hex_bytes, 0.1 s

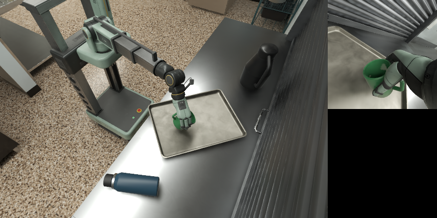R 96 807 488, 4 100 1, 28 0 -96, 69, tips 14 -1 126, 21 83 125, 5 84 125, -12 78 121. Camera 886, -1 82 57, 100 1 0

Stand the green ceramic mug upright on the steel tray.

7C58117DE8128ED8036E08008008008008008007F4806804800813800
